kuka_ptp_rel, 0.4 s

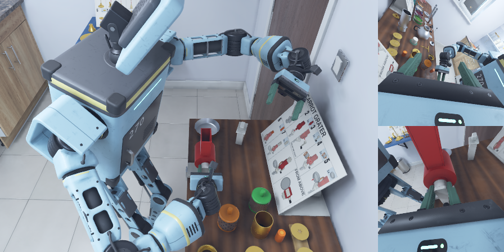R joints 67 35 -80 105 -63 47 -71, 325 28 931, -35 83 -43, 92 38 0, 29. L joints 98 50 -74 83 -31 66 -38, 529 155 1204, -3 -95 -31, -87 -13 48, 92. Torso joints 489. Base. Camera 528 -588 1798, -29 65 -70, 91 41 0

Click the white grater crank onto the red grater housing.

R: PTP_REL {A1 -0.05, A2 0.15, A3 0.13, A4 -0.09, A5 0.18, A6 0.20, A7 -0.23}
R: GRIP(0.0)
SET_base({forward 0.1, left -0.5, turn_left -0.05})
